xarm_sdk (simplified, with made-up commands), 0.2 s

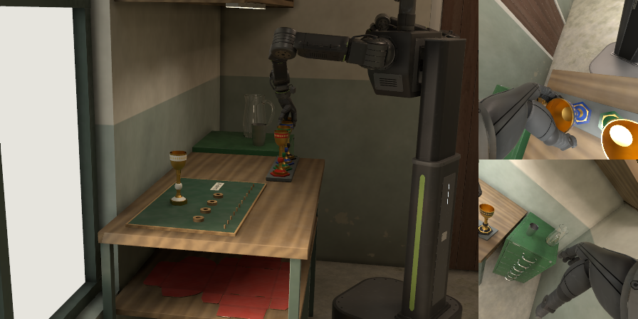R 441 -340 1184, 0 0 -100, 97 26 0, 81, tips 13 -10 103, 18 89 104, 3 90 105, -11 90 102, -24 88 86. L 488 139 943, 3 36 -93, 7 93 36, 64, tips 13 -1 104, 20 -78 105, 5 -78 105, -8 -34 53, -18 -33 48. Base. Camera -1011 2184 1394, 63 -74 -23, -76 -65 1
right.set_servo_cartesian([441.1, -340.4, 1184.2, -179.9, -0.1, 104.9])
right.set_gripper_position(850)
right.move_thumb(12.6, -10.4, 103.3)
right.move_index(17.7, 89.0, 104.3)
right.move_middle(3.3, 89.6, 105.3)
right.move_ring(-10.5, 89.9, 102.2)
right.move_little(-23.7, 87.8, 85.8)
left.set_servo_cartesian([488.2, 139.4, 943.3, 159.0, 0.0, 175.5])
left.set_gripper_position(678)
left.move_thumb(12.6, -1.1, 104.5)
left.move_index(19.7, -78.0, 105.3)
left.move_middle(4.8, -77.9, 105.1)
left.move_ring(-8.2, -34.5, 53.4)
left.move_little(-18.0, -33.0, 48.2)
base.move(0.0, 0.0, 0.0)

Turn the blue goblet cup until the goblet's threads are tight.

right.set_servo_cartesian([441.2, -340.4, 1184.4, -179.9, -0.1, 104.9])
right.move_thumb(12.5, -10.3, 103.3)
left.set_servo_cartesian([486.8, 138.1, 943.7, 160.0, -0.1, 216.0])
left.set_gripper_position(682)
left.move_index(19.7, -77.5, 105.3)
left.move_middle(4.7, -77.3, 105.0)
left.move_ring(-8.2, -34.4, 54.8)
left.move_little(-17.6, -32.8, 48.3)
base.move(0.0, 0.1, 0.0)
